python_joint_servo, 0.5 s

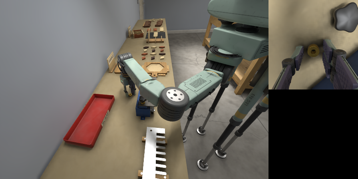R joints -23 93 84 109 85 94 -7, 627 -247 23, 0 0 -100, -98 -18 0, 36. Torso joints 618. Base. Camera 776 344 565, -22 -73 -65, -93 36 -8
arm.servo_j([-0.404, 1.625, 1.474, 1.906, 1.485, 1.644, -0.120])
arm.gripper.move(0.036)
torso.move(0.618)
base.move(0.000, 0.000, 0.000)

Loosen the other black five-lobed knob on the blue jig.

arm.servo_j([-0.449, 1.682, 1.390, 1.973, 1.481, 1.641, -0.139])
arm.gripper.move(0.054)
